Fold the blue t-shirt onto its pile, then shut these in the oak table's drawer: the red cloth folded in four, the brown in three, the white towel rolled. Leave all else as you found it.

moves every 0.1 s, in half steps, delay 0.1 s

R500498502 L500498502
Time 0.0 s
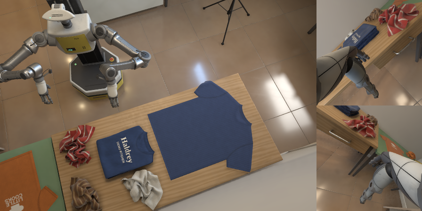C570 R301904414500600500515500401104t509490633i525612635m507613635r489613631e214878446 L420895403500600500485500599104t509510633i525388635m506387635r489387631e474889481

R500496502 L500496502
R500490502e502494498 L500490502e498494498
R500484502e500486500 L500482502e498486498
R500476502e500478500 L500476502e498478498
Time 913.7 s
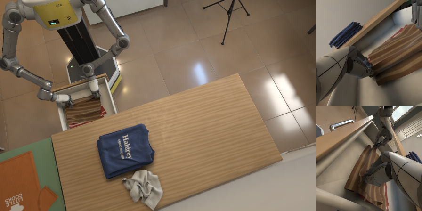C570 R326937407509597476597497525000t517540635i525553635m507555637r488551631e233869464 L378936425508597477469525592000t518453634i526441637m505447636r489449632e436872510

R501500492490500499500t503525490 L505502495490500497500t502479491
R501500492490500497500t503525490 L505502495490500497500t502479491
R501500492490500497500t503525490 L503502494492500497500t502478491
R501500494t503525490 L502502496494500497500t502478491e497500494
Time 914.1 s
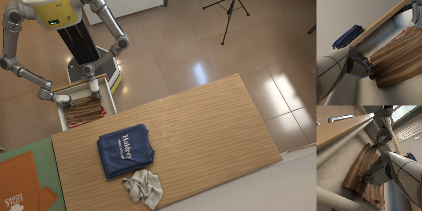C570 R327937405511595470597497525000t517540635i525553635m507555637r488551631e233870466 L379937422510595470470532590000t518453634i526441637m505448636r489449632e435873510

Rt503525490 Lt502478491e499498494
Rt503525490 Lt502478491
Rt503525490 Lt502478491
Rt503525490 Lt502478491
Rt503525490 Lt502479491
R500496502t503525490 L502498500t502479491
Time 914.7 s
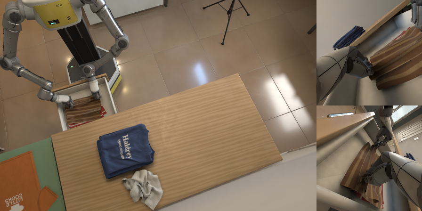C570 R327937404511594468597497525000t517540635i525553635m507555637r488551631e233871466 L379937422511594468470534589000t518453635i526441637m505447636r489449632e435873510

R500478500504502502500t503525490 L502480498506500503500t502479491
R500454498511502505500t503525490 L504456498511500505500t502479491
R500442496517500506500t503525490 L504442498515500506500t502479491e523472479
R500440496517500506500t503525490 L502442496518500504500t502479491e521470472
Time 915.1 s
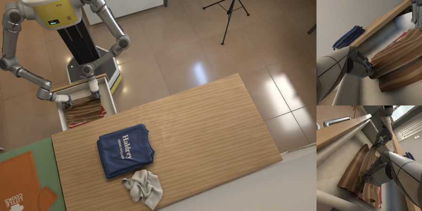C570 R327930404509596475597498525000t517540635i525553635m507555637r488551631e233867461 L379929421508597475469526591000t518453634i526441637m505447636r489449632e438869508

R503450490513500506500t503525490 L505450491516500504500t502479491e515474474
R504462484510500503500t503525490 L506460483510498503500t502479491e509478475
R504466480508500503500t503525490 L508466481506498501500t502479491e507478477
R506466481508500503500t503525490 L508468481506500501500t502479491
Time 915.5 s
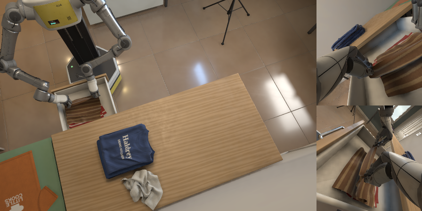C570 R328921400506598483597498525000t517540635i525553635m507555637r488551631e234863454 L380921418506598483468518593000t518453634i526441637m505447636r489449632e441864502

R506466481508500503500t503525490 L508468481508500503500t502479491
R504468480508500503500t503525490 L510468481506500503500t502479491
R506468481506500503500t503525490 L510468481506500501500t502479491
R506468481506500503500t503525490 L509470479506500501500t502479491
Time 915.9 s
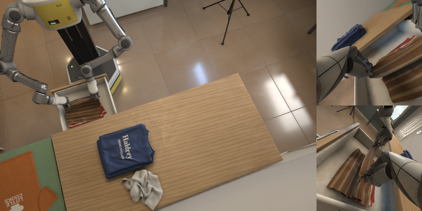C570 R329915397505599488597498525000t517540635i525553635m507555637r488551631e236860450 L382915414504599488468513594000t518453634i526441637m505447636r489449632e442861499

R507474477508500503500t503525490 L509474475506500503500t502479491
R510480471508500503500t503525490 L511482471506500503500t502479491e503476476
R510484469506500503500t503525490 L514486469506500503500t502479491e501476474
R510486469506500503500t503525490 L514486469506500501500t502479491e499478476
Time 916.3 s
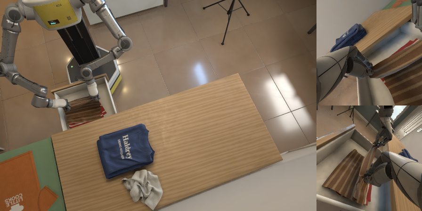C570 R331910391503600493597499525000t517540635i525553635m507555637r488551631e241856444 L384910408502600493468507594000t518453634i526441637m505447636r489449632e442857495

R510486469506500503500t503525490 L514486469506500501500t502479491
R510486469505502505500t503525490 L514486469506500503500t502479491
R510486469505502505500t503525490 L514486469506500503500t502479491
R510486469506500503500t503525490 L514486467506500503500t502479491
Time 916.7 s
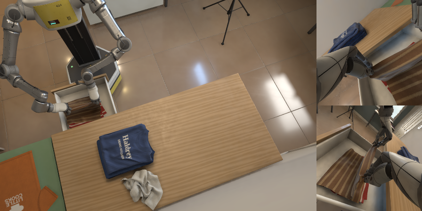C570 R334908384501600497597500524000t517540635i525553635m507555637r488551631e247853438 L386908401500600498468502595000t518453634i526441637m505447636r489449632e442853490

R512490467t503525490 L514492467504500500500t502479491
R510496467502500502500t503525490 L514498467t502479491
R510500467t503525490 L514500465t502479491
R510500467t503525490 L514502465t502479491e488488480
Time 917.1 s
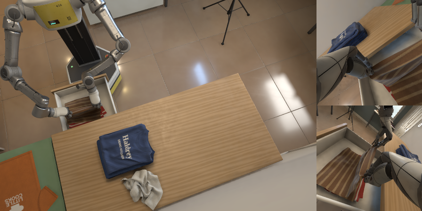C570 R337907376500600500597500524000t517540635i525553635m507555637r488551631e255849433 L389907394500600501468499595000t518453634i526441637m505447636r489449632e440849486

R512500467t503525490 L514502465t502479491e488488480
R510500467t503525490 L514500467t502479491e486490482
R510502469t503525490 L513502471t502479491
R509506475t503525490 L513506473t502479491
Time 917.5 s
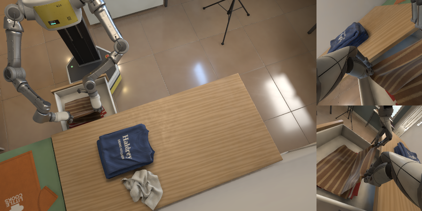C570 R339908368500600501597500525000t517540635i525553635m507555637r488551631e264846429 L391908386500600501468499595000t518453634i526441637m505447636r489449632e438847482

R507506477t503525490 L511508475t502479491
R507506479t503525490 L511508477t502479491
R503510490t503525490 L507510489t502479491
R498514502t503525490 L502516502t502479491
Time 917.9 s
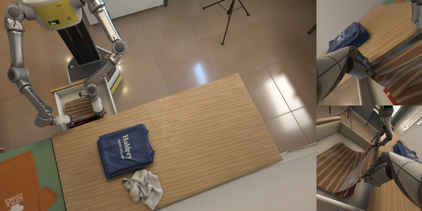C570 R341910363500600501597500525000t517540635i525553635m507555637r488551631e272843427 L393910381500600501468499595000t518453634i526441637m505447636r489449632e435846479

R495518509t503525490 L499520512t502479491
R494520513t503525490 L499520512t502479491
R494518513t503525490 L499518510t502479491
R495514511t503525490 L499514510t502479491
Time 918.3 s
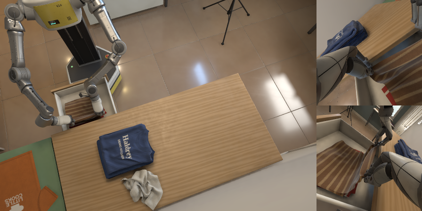C570 R341914364500600500597500524000t517540635i525553635m507555637r488551631e273845428 L393914382500600501468499595000t518453634i526441637m505447636r489449632e434849480

R495512511t503525490 L501514512t502479491
R495512511t503525490 L501514512t502479491
R497512512t503525490 L499514510t502479491
R497512512t503525490 L499512510t502479491
